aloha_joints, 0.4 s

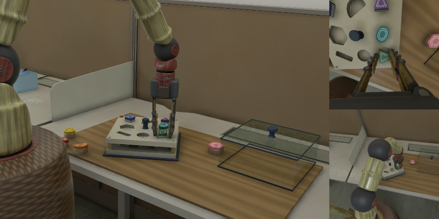R joints -10 19 36 89 0 36 140, 581 94 93, 0 -1 -100, 77 -64 0, 37. Torso joints 201. Base. Camera -144 -891 564, 57 76 -31, 81 -58 4
[-0.169, 0.334, 0.634, 1.554, -0.007, 0.620, 2.443, 0.28, 0.201, 0.000, 0.000, 0.000]

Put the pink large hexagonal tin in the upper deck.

[-0.169, 0.304, 0.622, 1.567, -0.007, 0.645, 2.443, 0.28, 0.201, 0.000, 0.000, 0.000]
